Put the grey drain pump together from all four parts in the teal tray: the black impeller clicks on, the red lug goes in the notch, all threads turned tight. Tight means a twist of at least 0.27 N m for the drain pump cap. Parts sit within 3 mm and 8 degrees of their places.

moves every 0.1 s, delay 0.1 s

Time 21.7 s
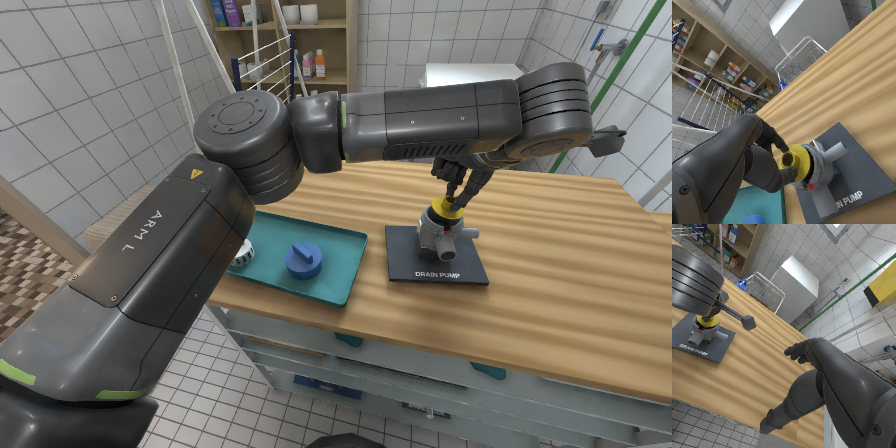C544 R594527291500600500529500596096t515488623i521606624m504606625r487607622l472604602e612498196 L551574343487599504491503400014t515475624i516438626m507455563r490458556l478459551e475532315 E517536

hold
hold
hold
hold
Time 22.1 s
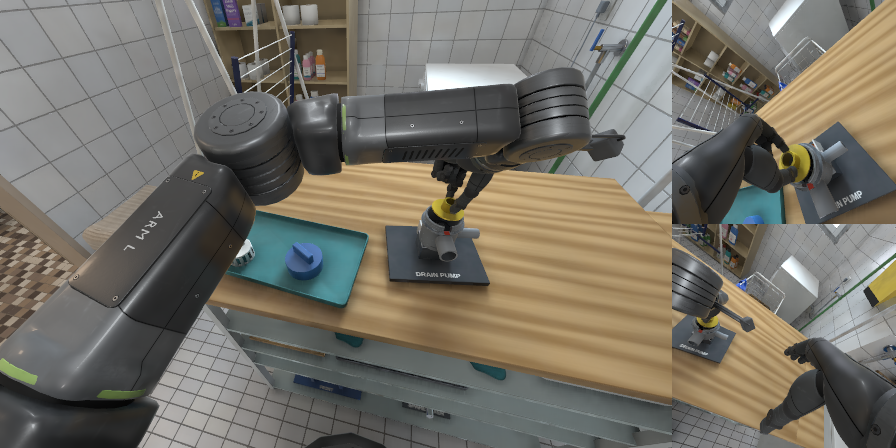C544 R594527291500600500529500596096t515488623i521606624m504606625r487607622l472604602e612499196 L551574343488599505491503400014t515475624i516438626m507455563r490458556l478459551e475532315 E517536

hold
L497499500
Lt503483496i502515495m500500499r500499500
hold
hold
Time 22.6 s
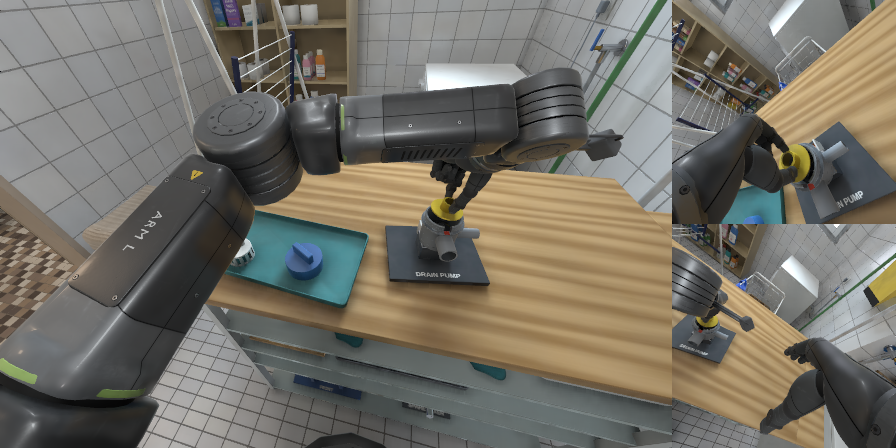C544 R594527291500600500529500596096t515488623i521606624m504606625r487607622l472604602e612499196 L551574343488599504491503400014t515475624i515438626m507455563r490458556l478459551e475532315 E517536

L498501499
L498503498
L497506498
L498507499
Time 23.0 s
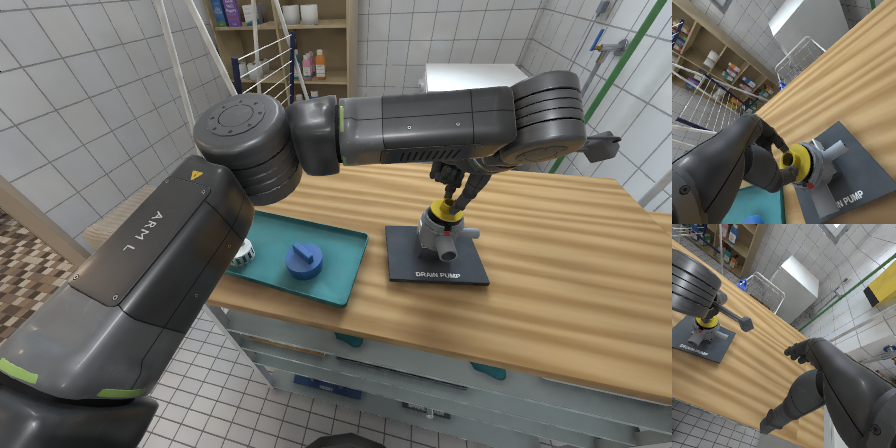C544 R594527291500600500529500596096t515488623i521606624m504606625r487607622l472604602e612499196 L551575343488599504491503400014t516475624i515438626m507455562r490457556l478459551e474533316 E517536

L499507499t500482495
L501504499
L500504499
L499504500
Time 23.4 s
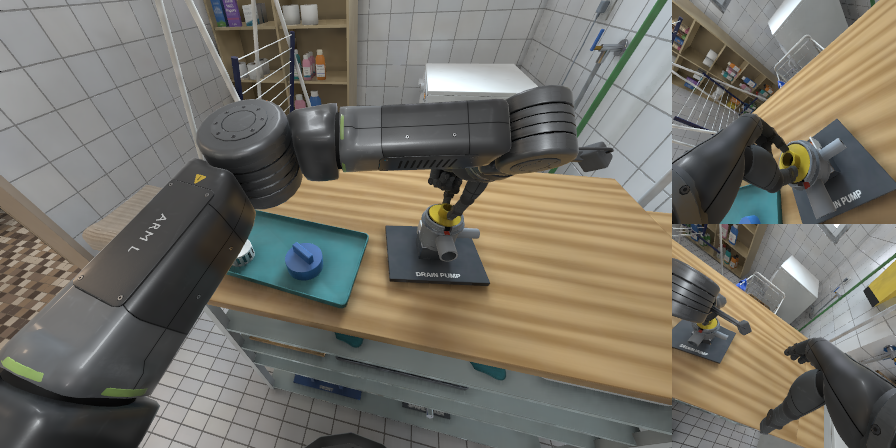C544 R594527291500600500529500596096t515488623i521606624m504606625r487607622l472604602e612499196 L551578343488599504491503400014t516475624i515438626m507455562r490457556l478459551e474534316 E517536

L498503499500500499500
L499501499
hold
hold
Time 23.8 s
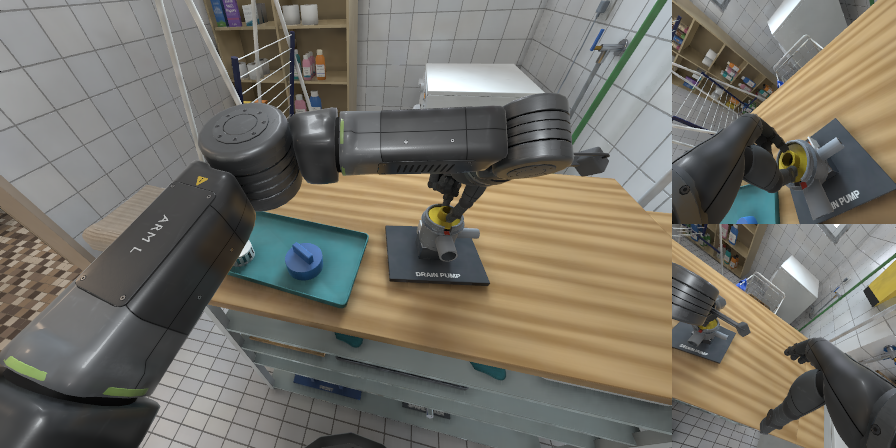C544 R594527291500600500529500596096t515488623i521606624m504606625r487607622l472604602e612499196 L551580343488599504491503400014t515475624i515438626m507455562r490457556l478459551e474535316 E517536

hold
L498502500500500498500
L497505500500500496500e493502503
L495509500500500493500e488506506
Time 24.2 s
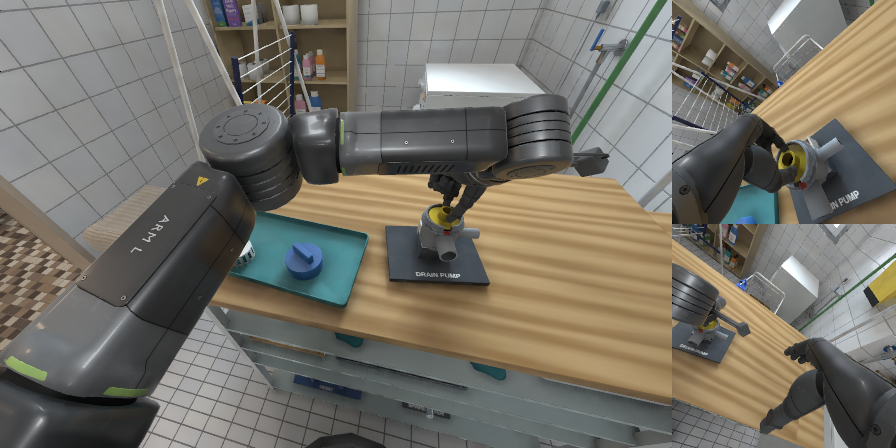C544 R594527291500600500529500596096t515488623i521606624m504606625r487607622l472604602e612499196 L551580343489599504491504400014t515475624i515438626m507455562r490457556l478459551e474535316 E517536

L495510500500500492500e487506506
L496509499499500493500e489507505
L497506499499500495500e494505503
Le496505502
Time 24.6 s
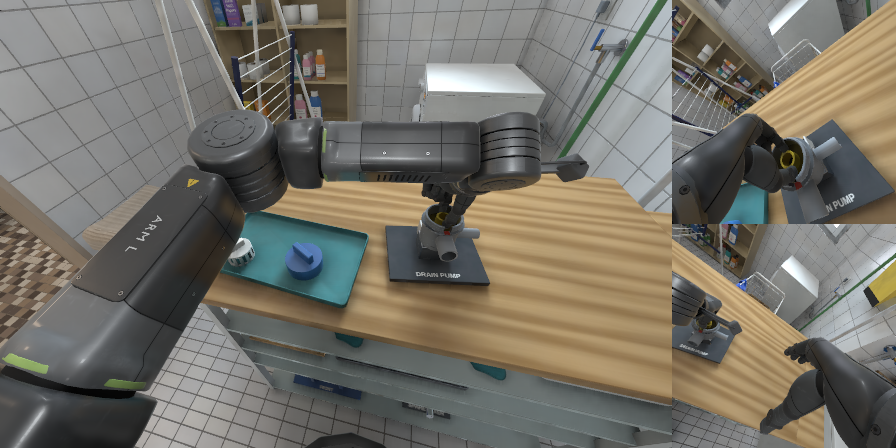C544 R594527291500600500529500596096t515488623i521606624m504606625r487607622l472604602e613499196 L550584343498600504491504400014t515475624i515438626m507455562r490457556l478459551e469538319 E517536

hold
hold
L499499500t502487497i502512496
L499498500t501496499i501504499
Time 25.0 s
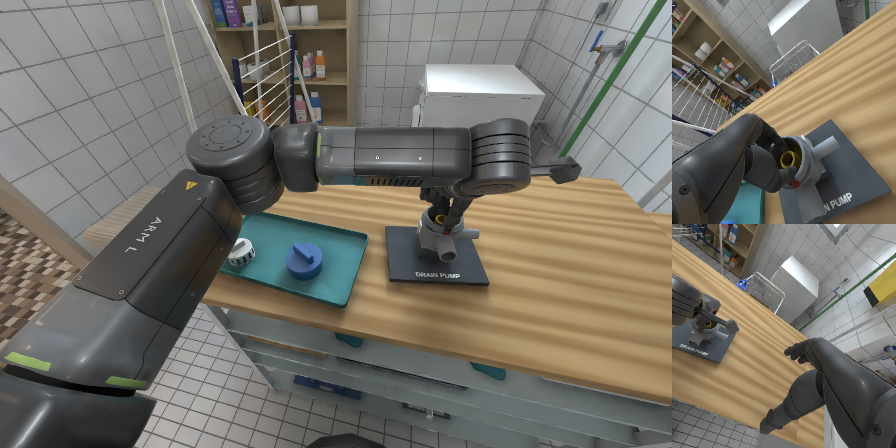C544 R594528292500600500529500596096t515488623i521606624m504606625r487607622l472604602e613499196 L550585343501600504491504400014t515475624i515438626m507455562r490457556l478459551e468539320 E517536

Lt500501500i500499500
L499497500t500501500i500498500
Lt500501500i499497500
L499497499t500502500i499497500
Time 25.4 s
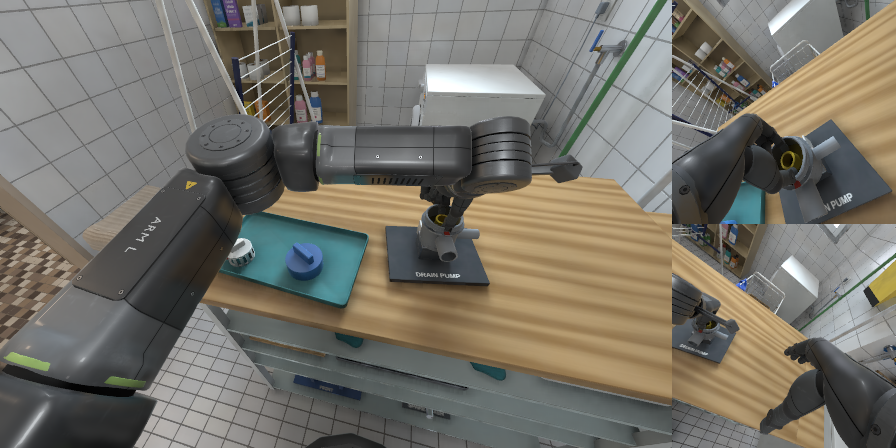C544 R594528292500600500529500596096t515488623i521606624m504606625r487607622l472604602e613499196 L550585343500600504492504400017t515477624i515437626m507455562r490457556l478459551e468539319 E517536

L499496499t500505500i499492500m500500502r500501501l500501501
L499492499t501511500i500483500r500500503l500501504
L499482500t501518499i500476499m500501507r500501504l500501503
L497472500t501523499i501472498m499500506r500503504l501501506
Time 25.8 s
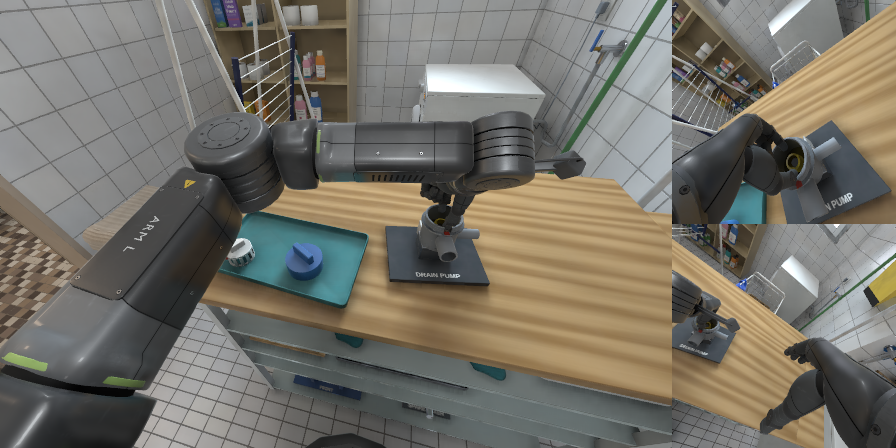C544 R594528292500600500529500596096t515488623i521606624m504606625r487607622l472604602e613499196 L550583343500600504492504400023t515481624i515431625m507455564r490458558l478460554e468538319 E517536

L486464500500502500500t501522499i500473498m499500506r500503504
L471465499500505500500t500503500i500494500m500501505r500502503l501501504
L451478500500509500500t500493501i500506502m500501504r500500502e448489507
L437494500499511500500t500490501i500510502r500500502e430500508
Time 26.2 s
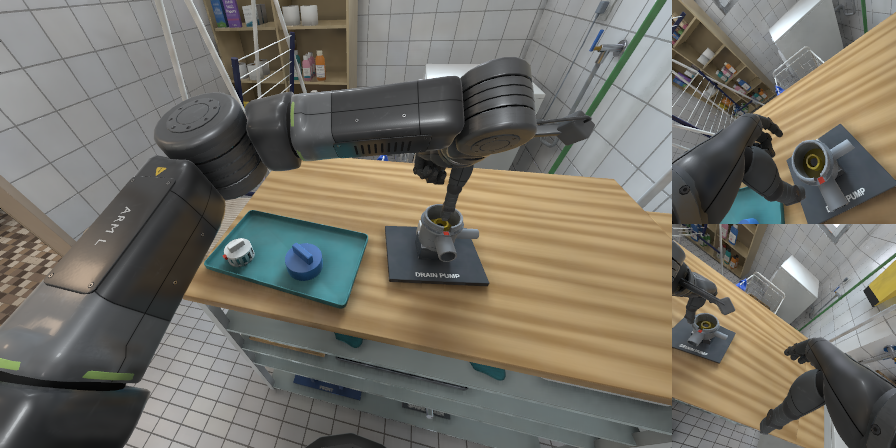C544 R594528292500600500529500596096t515488623i521606624m504606625r487607622l472604602e612499196 L543570343501600504487504401054t515500624i515406624m506456573r490461563l479461559e462533319 E517536

L431504500499512500500e424509504
L430507500499512500500t500497500r500499502e425512497
L432504500499512500500
L431507500498512501500
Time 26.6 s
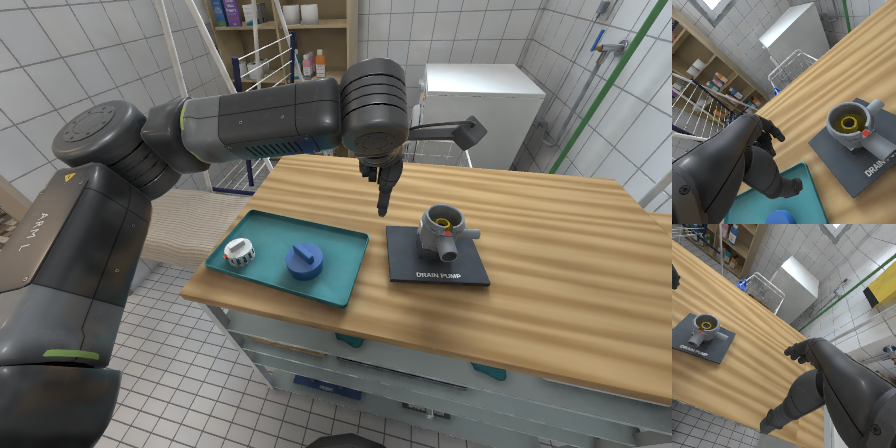C544 R594527291500600500529500596096t515488623i521606624m504606625r487607622l472604602e613499196 L516571343502600503471504404042t515492624i516414626m506456574r490460565l479461560e433534320 E517536

L432505500499512501500
L431506501499512501500
L431506500499512501500e433514460
L431506500499512500500
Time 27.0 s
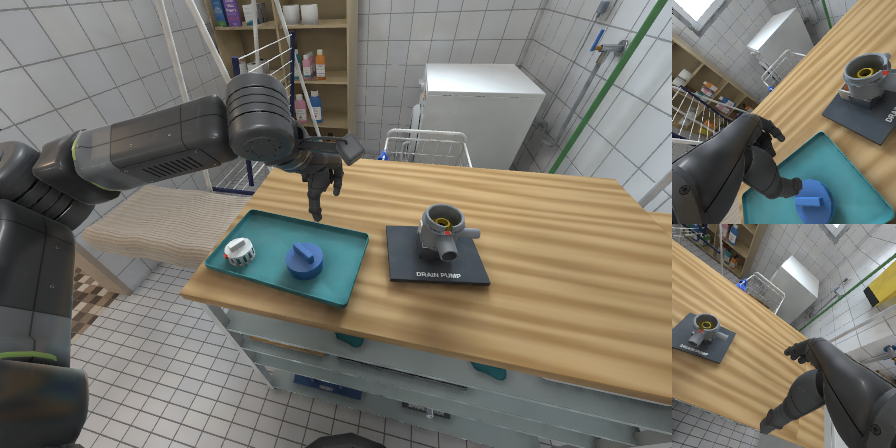C544 R594527291500600500529500596096t515488623i521606624m504606625r487607622l472604602e613499196 L489574343501600502455502411042t515492624i516414626m506456574r490460566l479461560e404541311 E517536

L432505500499512500500
L431506500499512501500
L431507501500512501500
L436512501500511501500
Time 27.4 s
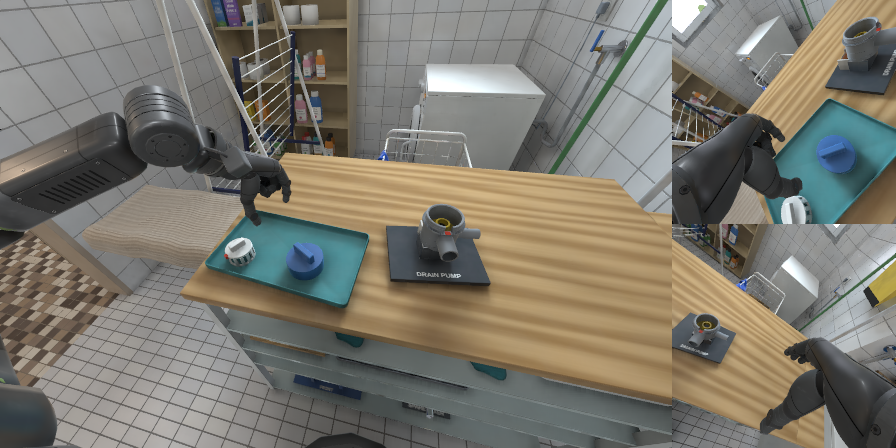C544 R594527291500600500529500596096t515488623i521606624m504606625r487607622l472604602e613499196 L462577343501600501441501419042t515492624i516414626m506456574r490460566l479461560e381547292 E517536

L445523501500509500500
L458532500500507500500
L474535500499504501500
L487531500
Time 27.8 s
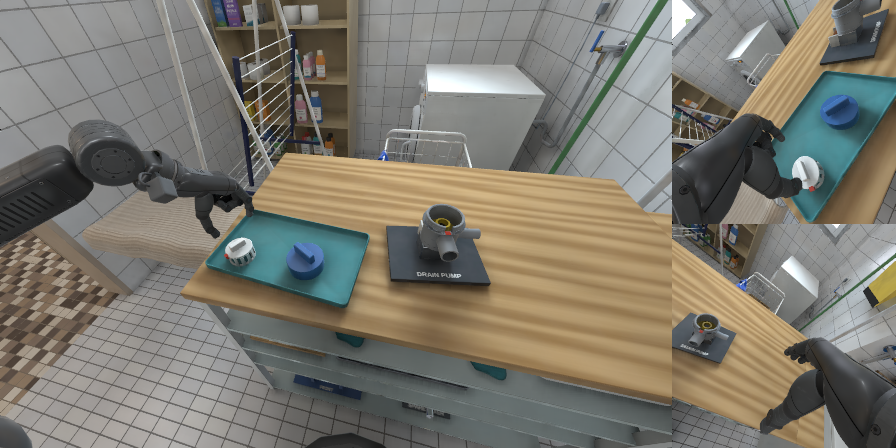C544 R594527291500600500529500596096t515488623i521606624m504606625r487607622l472604602e614499196 L442587344501600501432501427042t515492624i516414626m506456574r490460566l479461560e371551274 E517536

L496519500
hold
hold
hold
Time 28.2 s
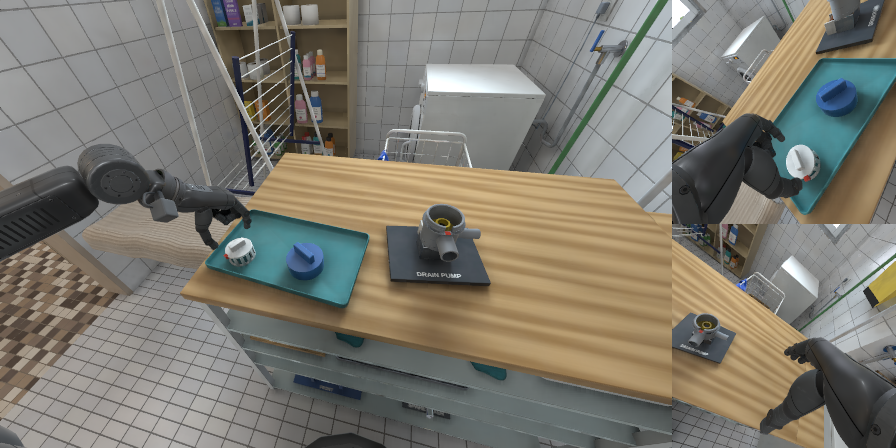C544 R594527291500600500529500596096t515488623i521606624m504606625r487607622l472604602e613499196 L439594344500600500432500427042t515492624i516414626m506456574r490460566l479461560e369552270 E517536

L501499500
hold
L503499501
hold
L502499500
hold
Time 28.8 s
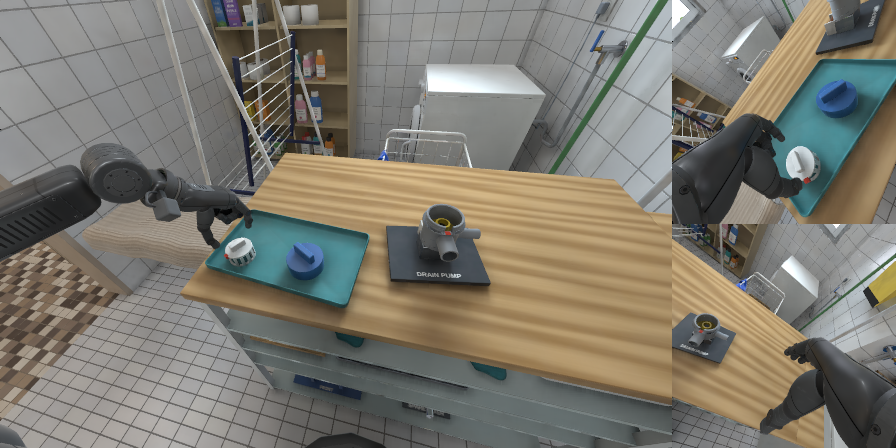C544 R594527291500600500529500596096t515488623i521606624m504606625r487607622l472604602e613499196 L440594344500600500432500427042t515492624i516414626m506456574r490460566l479461560e369552271 E517536

hold
L500506500i500501500
L500513501500501500500t500496500i500505500
L500516501
L500514500t500496500i500505500
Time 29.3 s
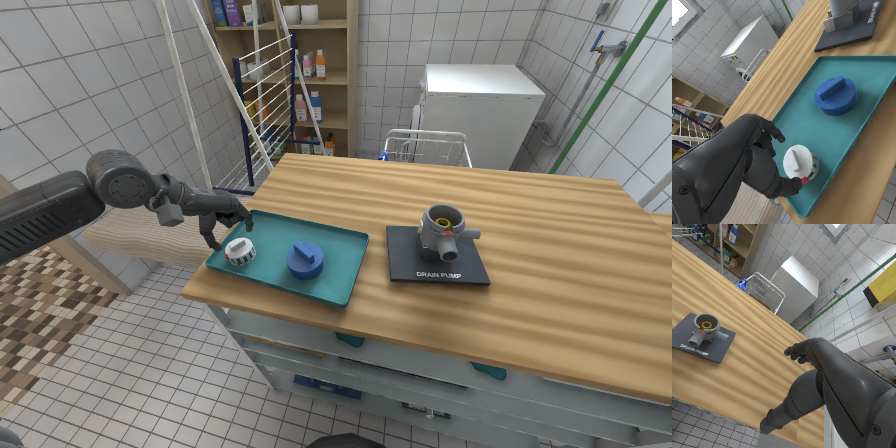C544 R594527291500600500529500596096t515488623i521606624m504606625r487607622l472604602e613499196 L440597344500600500431500427038t515490624i516417626m506456574r490460566l479461560e369552271 E517536

L500511500t500496500i500505500
L500507500i500505500
Lt500497500i500505500
Lt500496500i500505500
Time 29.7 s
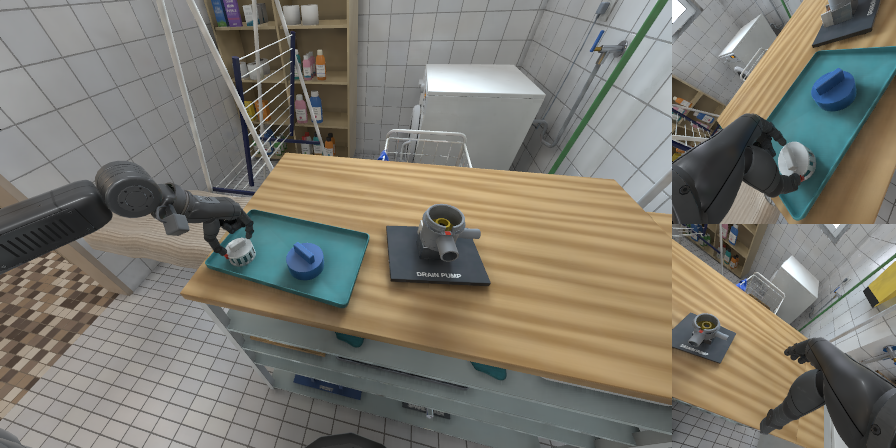C544 R594527291500600500529500596096t515488623i521606624m504606625r487607622l472604602e613499196 L440601344500600500431500428031t515486624i516423626m506456574r490460566l479461560e369552271 E517536

Lt500496500i500505500
Lt500496500i499505500
Lt499496500i499505500
Lt500496500i500506500
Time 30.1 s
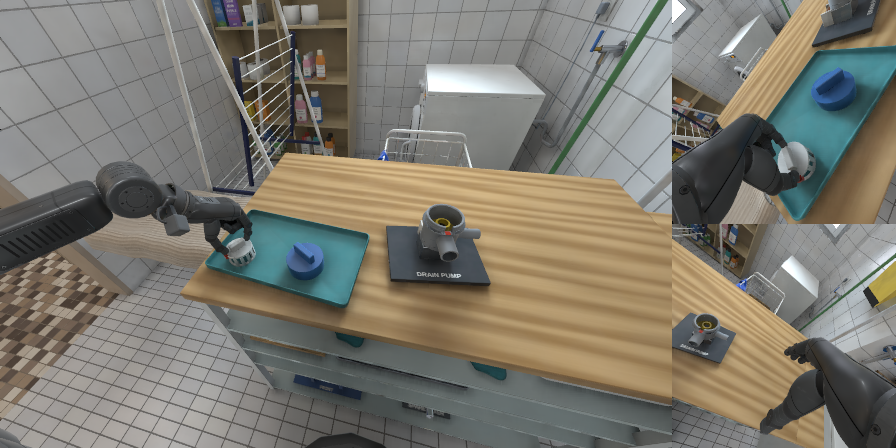C544 R594527291500600500529500596096t515488623i521606624m504606625r487607622l472604602e613499196 L440601344500600500431500428024t515482624i515429626m506456574r490460566l479461560e369552271 E517536

Lt500495500i500506500
Lt500497499i500504499
Lt501492498i501508497m500500499r500500498l500500499
Lt501486497i502513496m500500497r500500497l500500497
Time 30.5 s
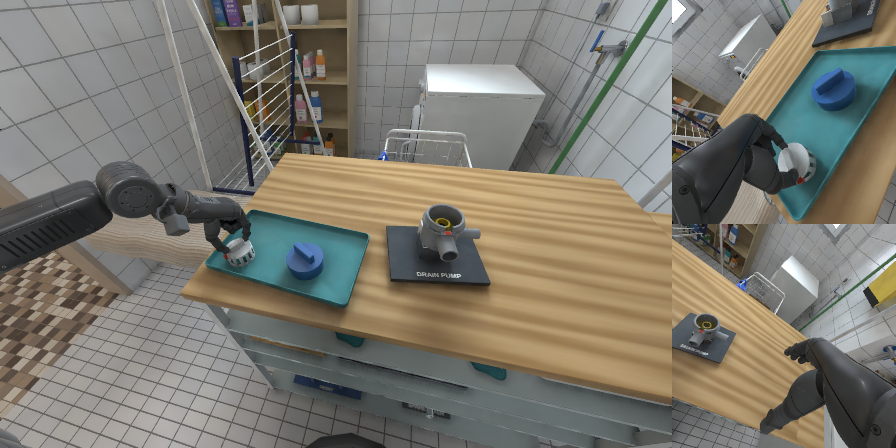C544 R594527291500600500529500596096t515488623i521606624m504606625r487607622l472604602e613499196 L440601344500600500431500428020t515480624i515432626m506456574r490460566l479461559e369552271 E517536

Lt501485497i502514496r500500497l501500497
L502492499501499500500t501485497m500500497r500500497l501499497
L503479499501498500500m500500497r500500497
L507461500500497500500m500500497r500500497l500500498
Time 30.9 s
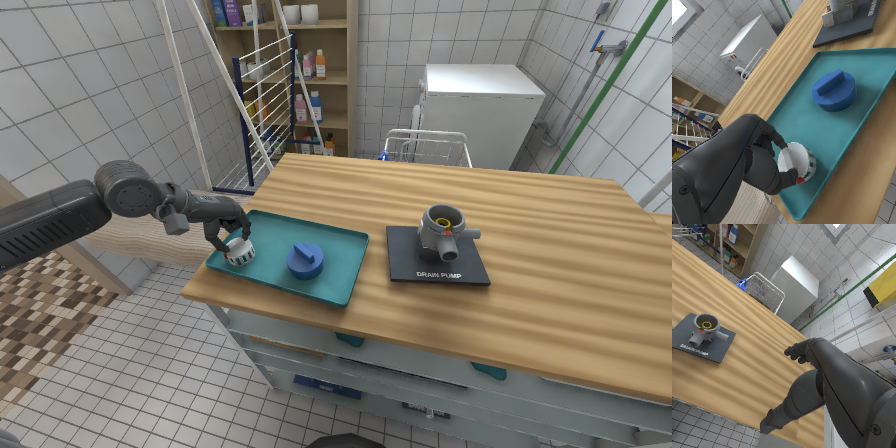C544 R594527291500600500529500596096t515488623i521606624m504606625r487607622l472604602e613499196 L440600344500600501432500427019t515479624i515433625m506456570r490460562l479460556e369552271 E517536

L511446500499496500500m500500497r500500497l500500498
L522439500500494500500
L536444499501492501500m500500497r500499497l500499498e517488536
L551457498501490501500e527483546
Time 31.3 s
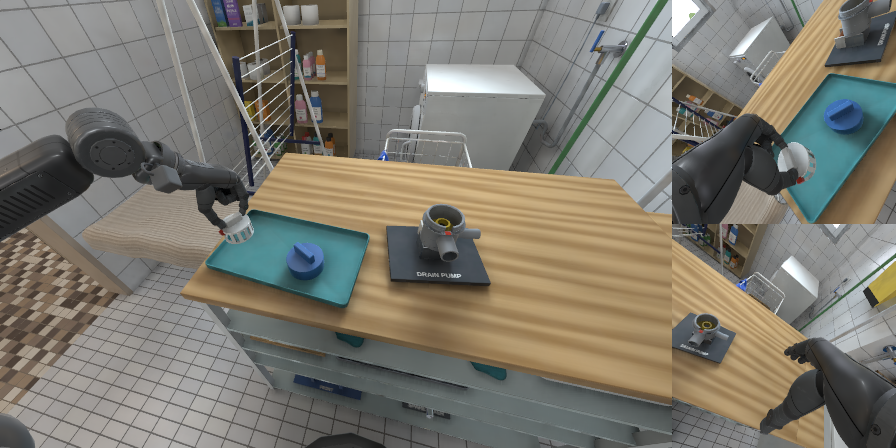C544 R594527291500600500529500596096t515488623i521606624m504606625r487607622l472604602e614499196 L446579344500600501437501422019t515479624i515433625m506456567r490460559l479460553e371551276 E517536

L562472499501489502500m500500497l500499498e536482553
L569484498500489502500e545481556
L572490499501489502500m500499498r499499499l500499499e553478554
L571491499501489501500
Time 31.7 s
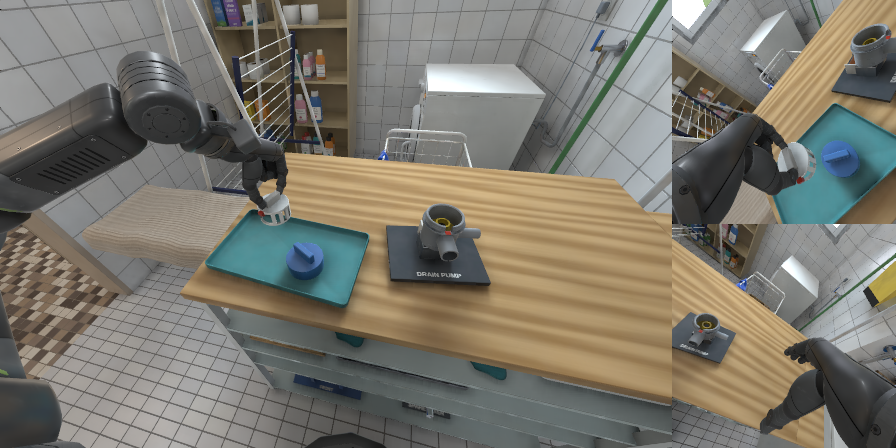C544 R594527291500600500529500596096t515488623i521606624m504606625r487607622l472604602e613499196 L470568343497600501449500414019t515479624i515433625m506456564r490459557l478459551e385544295 E517536

L571491498501490501500
L571491497501490501500r500498499
L570491497501490502500
L571491497501489502500e579479522
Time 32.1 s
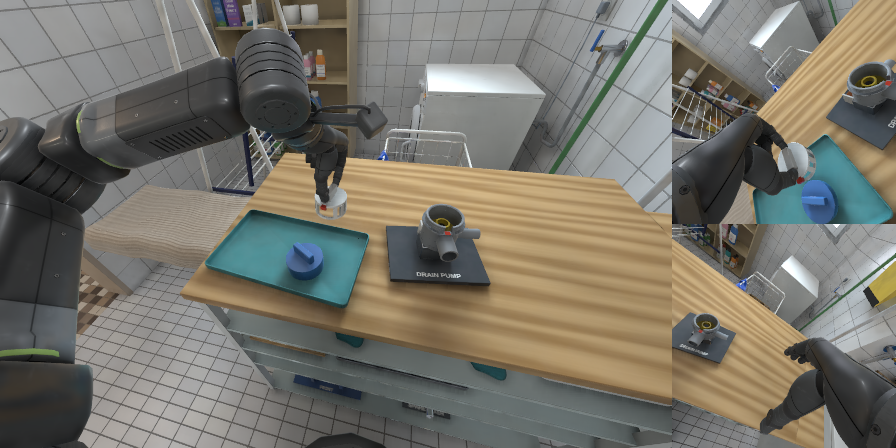C544 R594527291500600500529500596096t515488623i521606624m504606625r487607622l472604602e613499196 L499565343495600502462500408020t515479624i515433625m506455563r490457556l478458551e410536314 E517536

L571491498501489502500e581479513
L570491498501490501500e580480504
L569490497502490501500
L567493496502490501500
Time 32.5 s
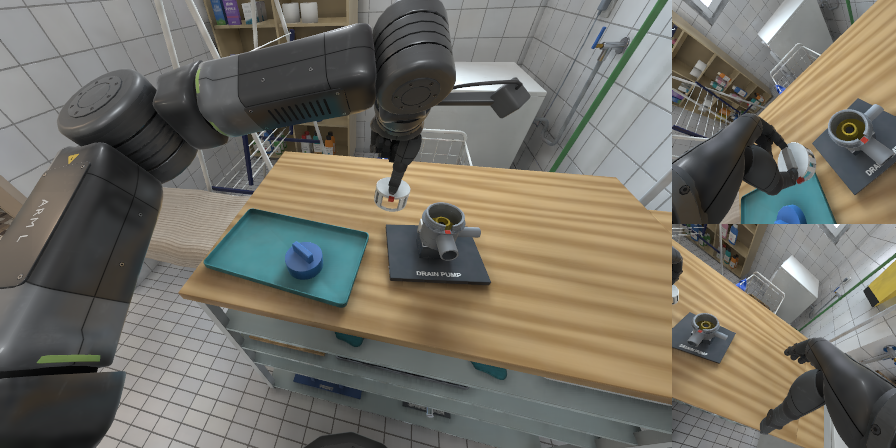C544 R594527291500600500529500596096t515488623i521606624m504606625r487607622l472604602e613499196 L527562343492600501476499403020t515479624i515433625m506455563r490457556l478458551e442527319 E517536

L564499497501490501500
L550508499500491501500
L530520499500493500500
L510521500501496500500
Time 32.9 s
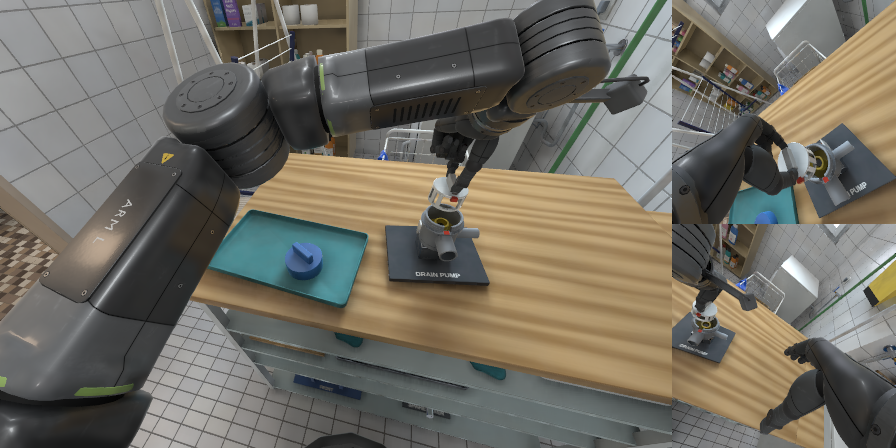C544 R594528291500600500529500596096t515488623i521606624m504606625r487607622l472604602e612499196 L550563342489599501489499401020t515479624i515433625m506455563r490457556l478458551e471525315 E517536

L500512500
hold
hold
hold
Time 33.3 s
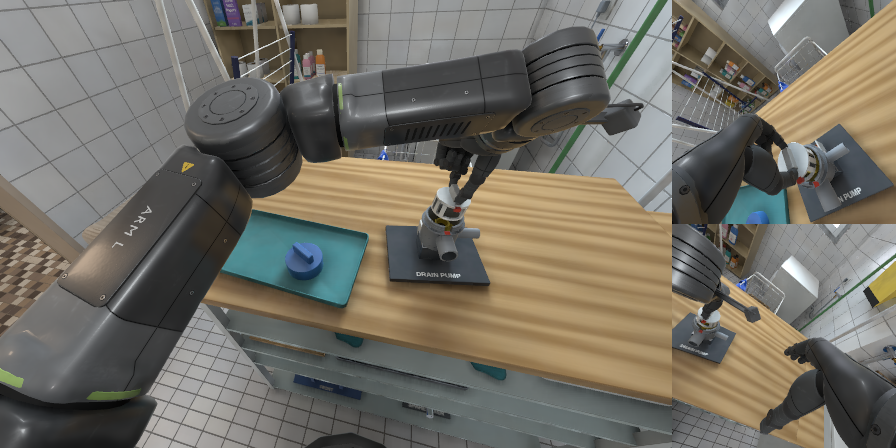C544 R594527291500600500529500596096t515488623i521606624m504606625r487607622l472604602e612498196 L551568342489599501492500400020t515479624i515433625m506455563r490457556l478458551e475529314 E517536

hold
hold
hold
L497498499
hold
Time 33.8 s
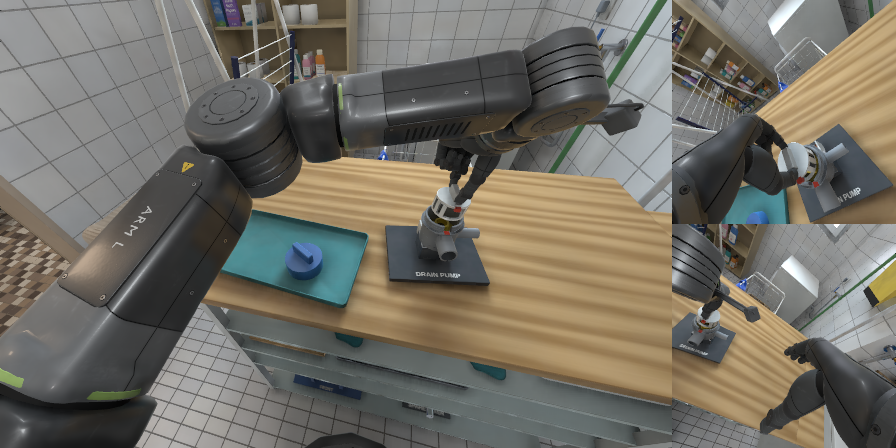C544 R594527291500600500529500596096t515488623i521606624m504606625r487607622l472604602e612499196 L551568342489599501491500400020t515479624i515433625m506455563r490457556l478458551e475529314 E517536

L497498499
hold
hold
L499502500
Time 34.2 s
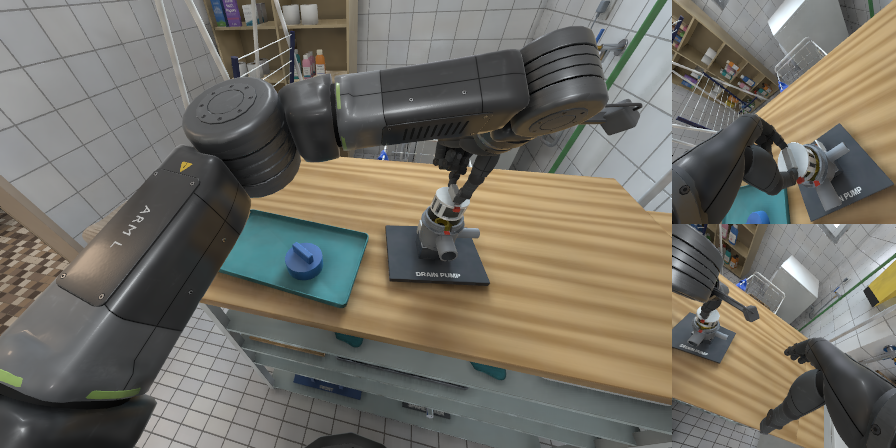C544 R594527291500600500529500596096t515488623i521606624m504606625r487607622l472604602e612499196 L551568342489599501491500400020t515479624i515433625m506455563r490457556l478458551e474529314 E517536

L498506501e501500500
L498509501
L498508500
L500507499499500500500
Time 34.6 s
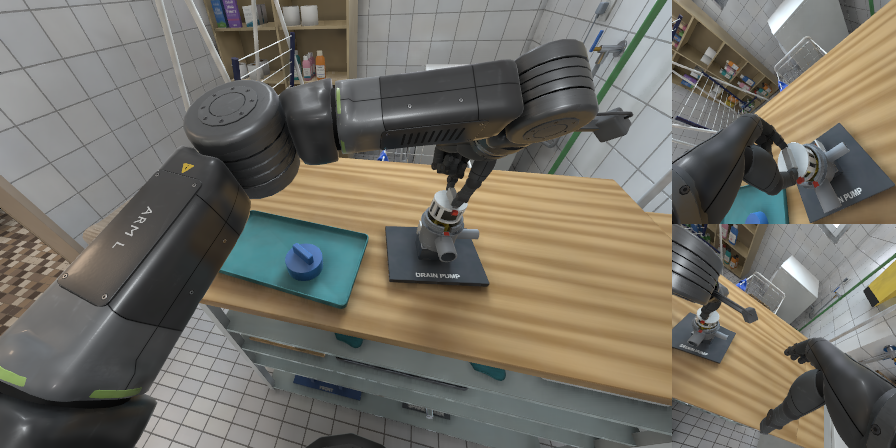C544 R594528292500600500529500596096t515488623i521606624m504606625r487607622l472604602e612499196 L551571343489599501492501400020t515479624i515433625m506455563r490457556l478458551e474529315 E517536

L501504499
L501503499
L500504499
L499503499
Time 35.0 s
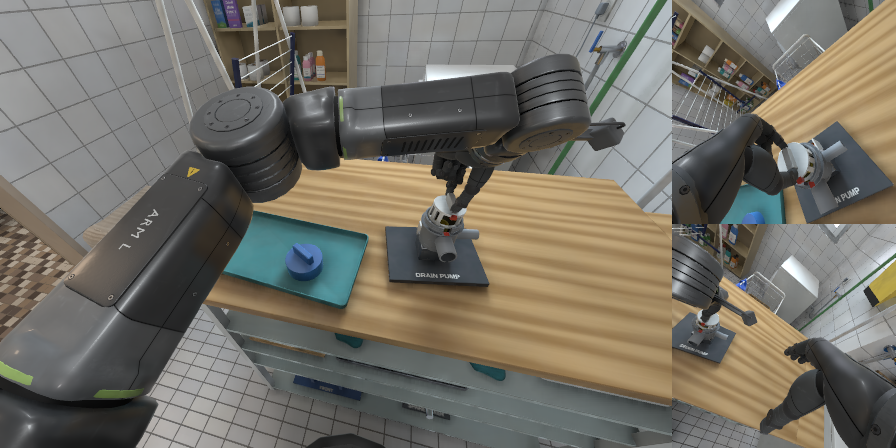C544 R594528292500600500529500596096t515488623i521606624m504606625r487607622l472604602e613499196 L551573343489599500492499400020t515479624i515433625m506455563r490457556l478458551e475531315 E517536

hold
hold
L497502500500499496500
L495505500500499494500
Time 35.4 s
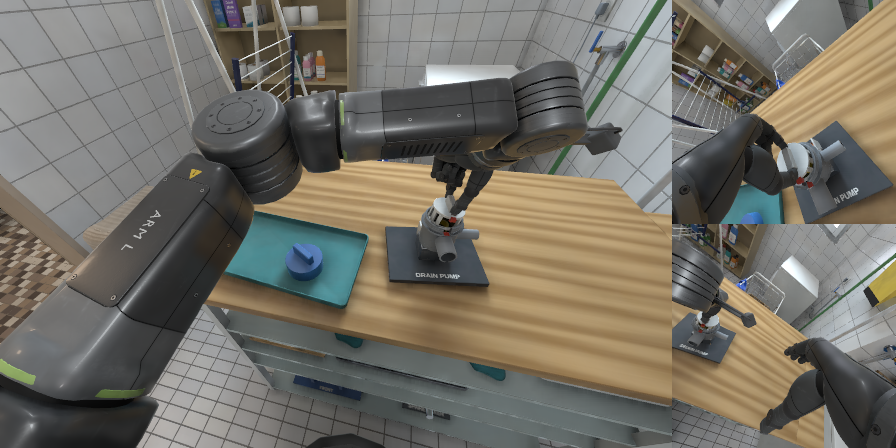C544 R594528292500600500529500596096t515488623i521606624m504606625r487607622l472604602e613499196 L551574343489599501492500400020t515479624i515433625m506455563r490457556l478458551e475531315 E517536

L493508500500499492500
L494508500499500493500
L496509500499500495500
L498509499
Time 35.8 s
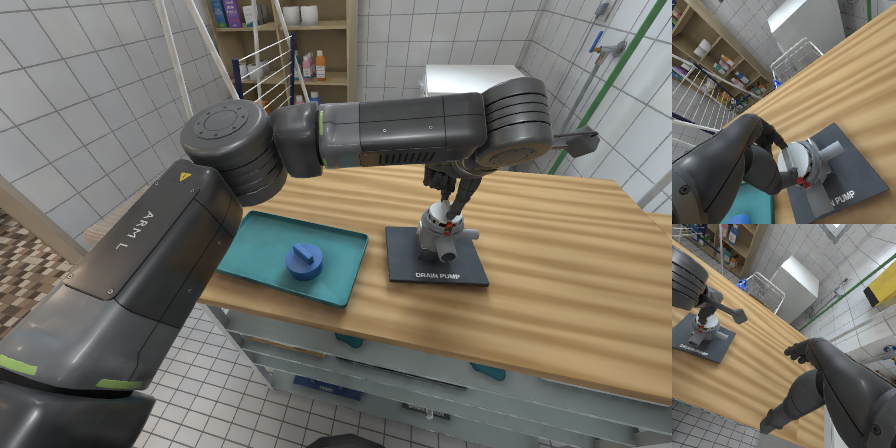C544 R594528292500600500529500596096t515488623i521606624m504606625r487607622l472604602e613499196 L550578343499600500492500400020t515479624i515433625m506455563r490457556l478458551e469534318 E517536

L499508499
L499505499
L499502499
hold
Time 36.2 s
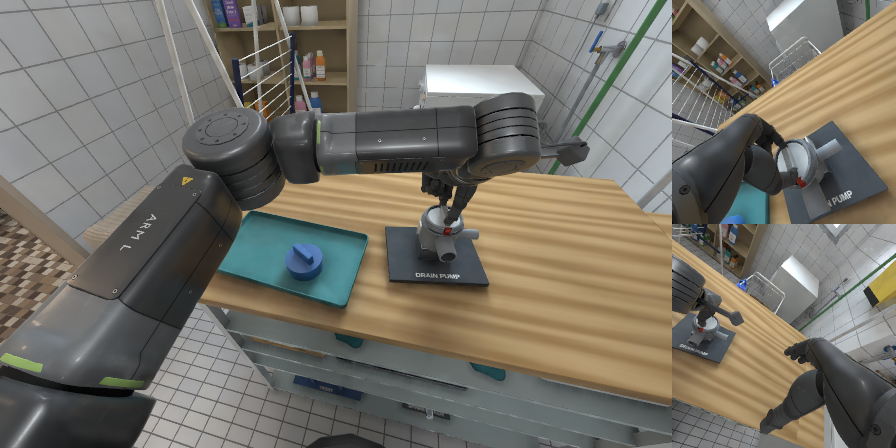C544 R594528292500600500529500596096t515488623i521606624m504606625r487607622l472604602e613499196 L550581343500600500493500400020t515479624i515433625m506455563r490457556l478458551e468537319 E517536

hold
Lt501493499i501507499
Lt500501500i500501500
L499498499i500499500
L499497499t500502500i500499500
Lt500502500i500498500
L498494500t500503500i500498500
L498483500t500507500i500490500m500501504r500502504l500501503
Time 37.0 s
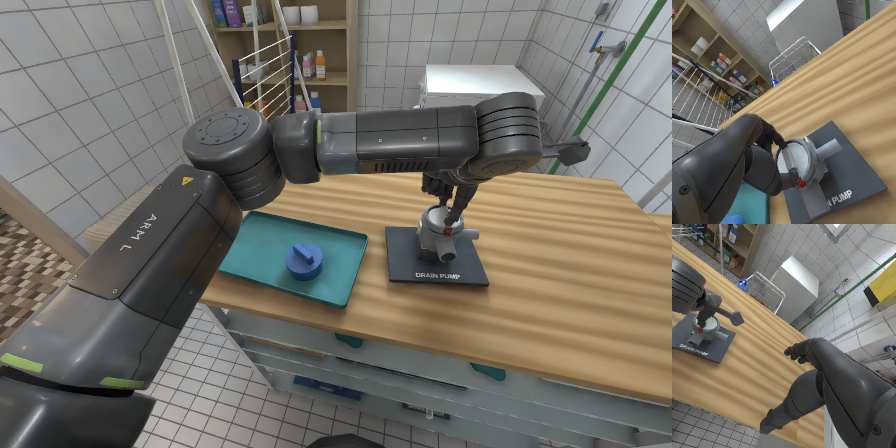C544 R594528292500600500529500596096t515488623i521606624m504606625r487607622l472604602e613499196 L550581343500600499493499400023t515481624i515430625m506455563r490457556l478458551e468537319 E517536

L496471500t500512500i500485500m500501506e498484497
L484466498501501500500t500516500i500482500m500500506r500502507l501502506e487481499
L467470497500502500500t500518500i500482500m500500506l501501503e469483503
L448484495500503500500t500517499i500483499m500500505r500500504l500500503
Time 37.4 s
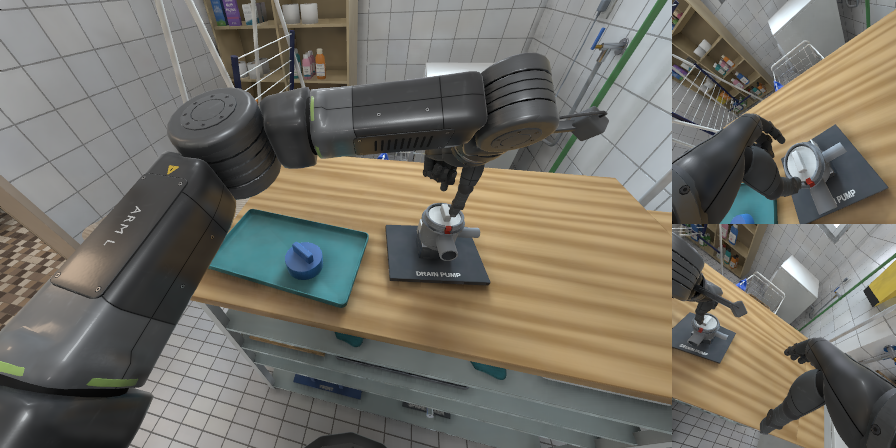C544 R594527291500600500529500596096t515488623i521606624m504606625r487607622l472604602e612498196 L548571342500600500492500400043t515493624i515415626m506456568r490459560l478460555e466531318 E517536

L434504494500504500500t500512498i500487498m500500504r500500502l500500502
L430513494500505500500t501506499m500500502r500500502
L429514495499505500500e427512499
L431514494499505500500r500500501l501500501
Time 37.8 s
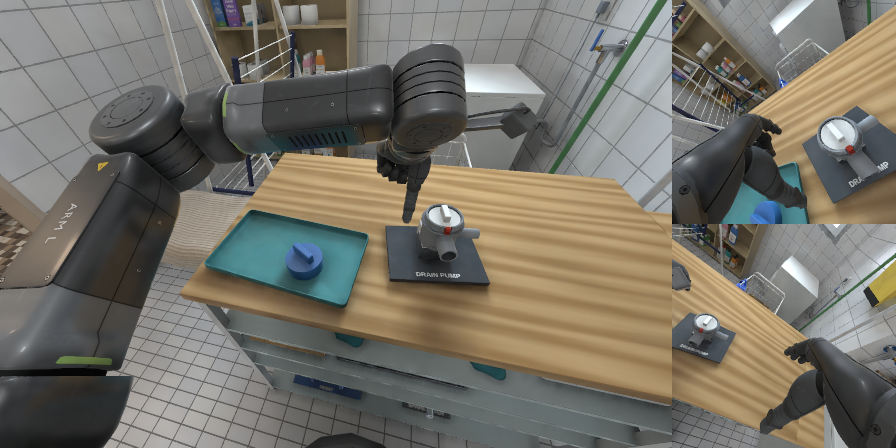C544 R594527291500600500529500596096t515488623i521606624m504606625r487607622l472604602e613499196 L525570341500600501487501401069t515511623i515397624m506456574r490459565l478460558e442532321 E517536

L430515493499505500500
L431516493500505500500
L433519494500505501500e432519472
L444528495499504501500e443520471
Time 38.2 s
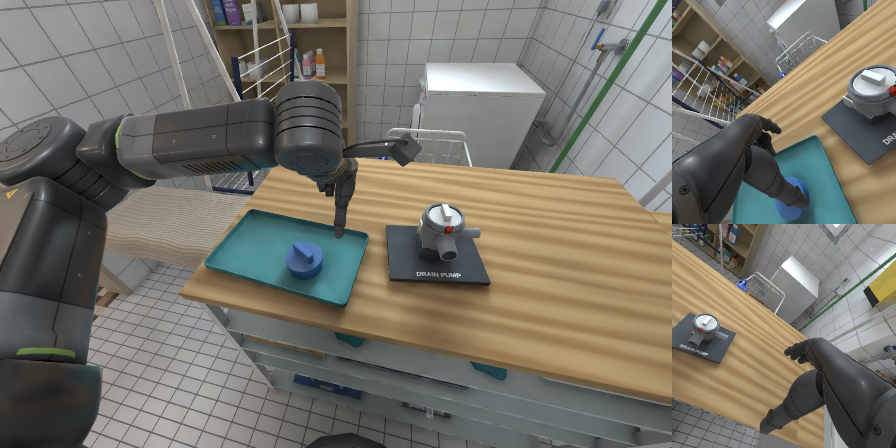C544 R594527291500600500529500596096t515488623i521606624m504606625r487607622l472604602e613499196 L497576338501600500480501402071t515512623i515396624m506456574r490459566l479460559e413538315 E517536

L456536496499503501500e455521473
L474537497e472519482
L486533498e486515490
L495520499500500500500
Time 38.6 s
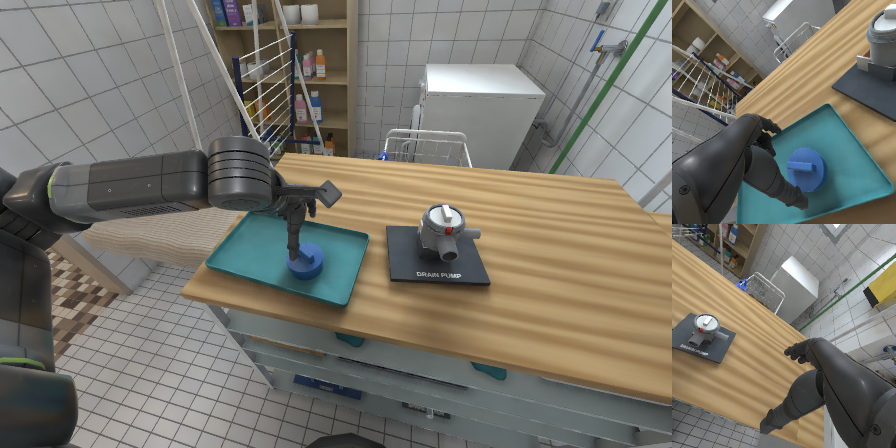C544 R594527291500600500529500596096t515488623i521606624m504606625r487607622l472604602e613499196 L480589337500600500475500403071t515512623i515396624m506456574r490459566l479460559e394546305 E517536

hold
L500500500
hold
hold
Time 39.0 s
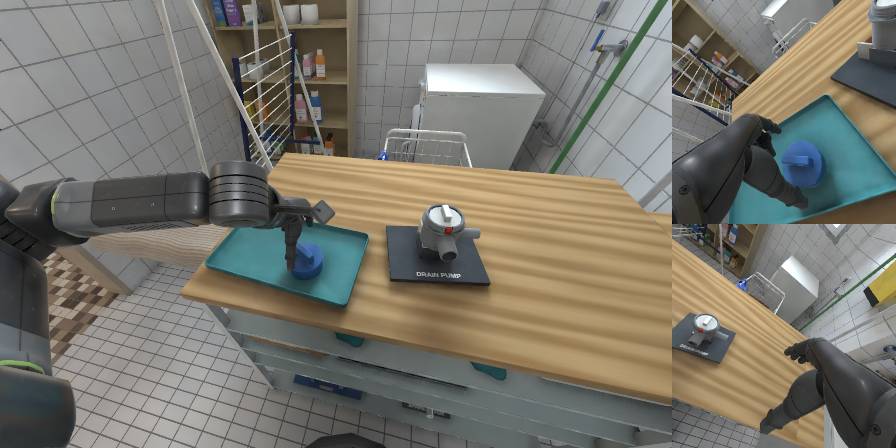C544 R594527291500600500529500596096t515488623i521606624m504606625r487607622l472604602e613499196 L478594337500600500475500403071t515512623i515396624m506456574r490459566l479460559e393548304 E517536

hold
hold
L500499500
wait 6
Li502499500m500500503
Li504499500m499497520
Li507499500m498480540
Lt500501500i507499501m500447545
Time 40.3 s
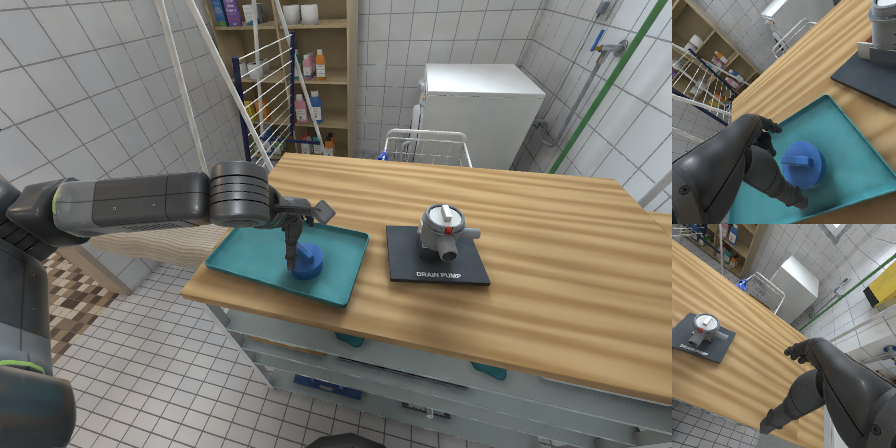C544 R594527291500600500529500596096t515488623i521606624m504606625r487607622l472604602e613499196 L478594337500600500475500403071t515512623i517395624m506457581r490459566l479460559e393548304 E517536

Lm501447528
Lm502461508
Lm501483500
hold
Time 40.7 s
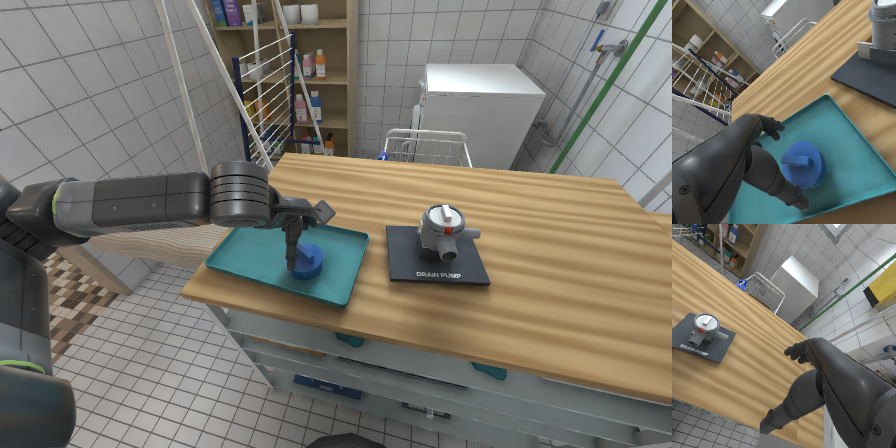C544 R594527291500600500529500596096t515488623i521606624m504606625r487607622l472604602e613499196 L478594337500600500475500403096t515513623i524394624m506401626r490459566l479460559e393548304 E517536

L500500500m500497500
L500508499
L500518499
L500524499
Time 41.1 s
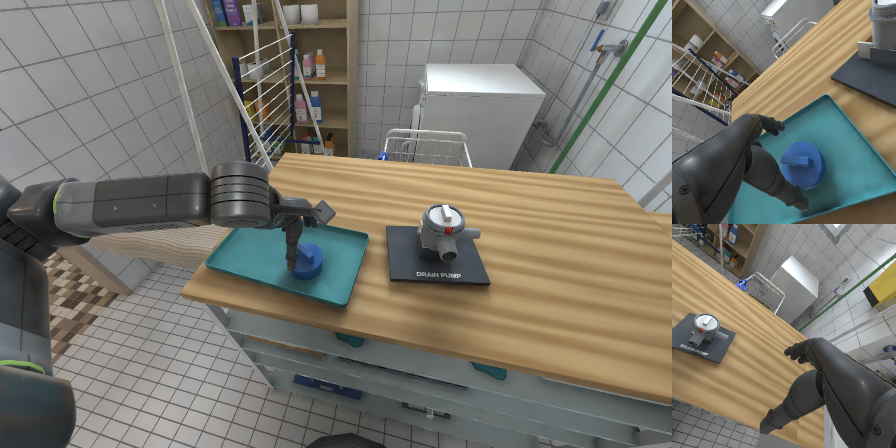C544 R594527291500600500529500596096t515488623i521606624m504606625r487607622l472604602e613499196 L478596337500600500476500403096t515513623i524394624m506394626r490459566l479460559e393549304 E517536

L500523500
L500518500
L500512500
hold
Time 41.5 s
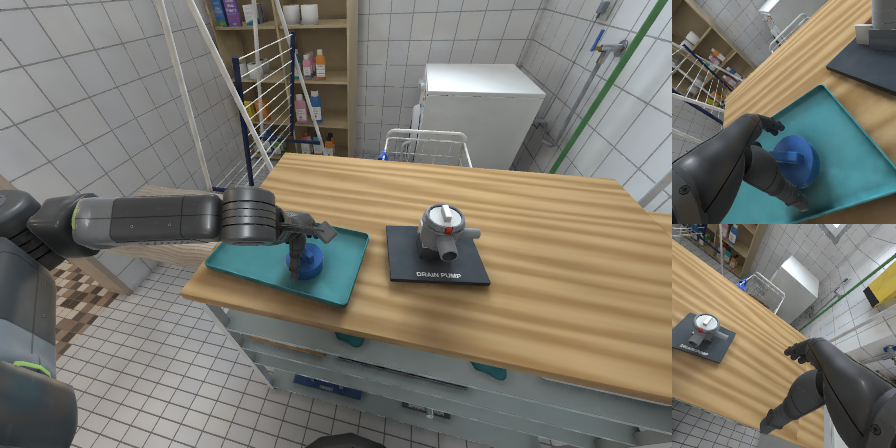C544 R594527291500600500529500596096t515488623i521606624m504606625r487607622l472604602e613499196 L478605337500600500476500403096t515513623i524394624m506394625r490459566l479460559e393553304 E517536

hold
L500499499
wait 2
Lt500495502i500509502m500505500
hold
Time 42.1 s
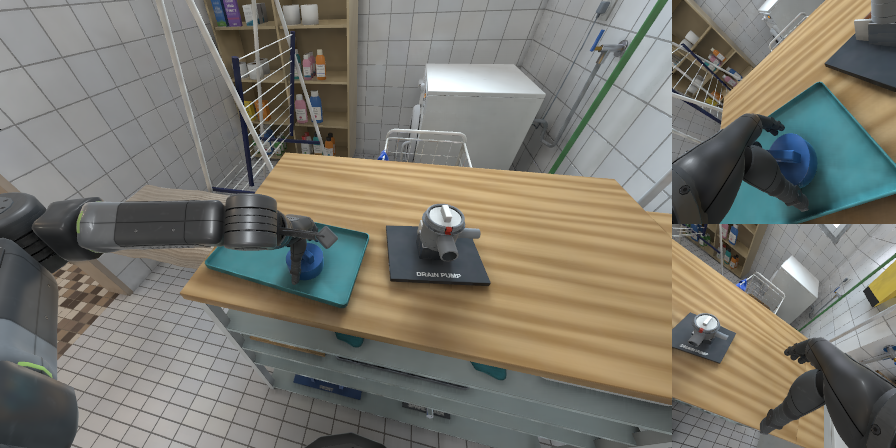C544 R594527291500600500529500596096t515488623i521606624m504606625r487607622l472604602e613499196 L478606337500600500476500403096t515512623i524395624m506394625r490459566l479460559e393554304 E517536

Li500507501m500504500
Lt499494501i500504500m500505500
hold
Lt500496500i500503500m500505500
